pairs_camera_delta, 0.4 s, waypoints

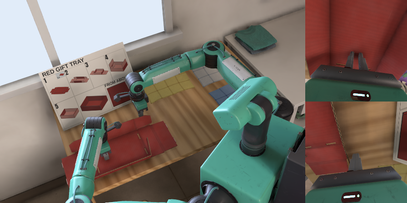R -56 63 1655, 10 69 72, -39 -64 66, 0. L -207 238 1550, 9 68 73, 40 64 -65, 15. Base. Camera 2040, -9 -68 -72

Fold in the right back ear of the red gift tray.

R: position x=+0 y=+7 z=+7 rotation rx=+0.0 ry=+0.0 rz=+0.1 | L: position x=+1 y=+8 z=+7 rotation rx=-0.1 ry=+0.1 rz=-0.1 grip=-1 | base forward=+0 left=+0 turn_left=+0.0
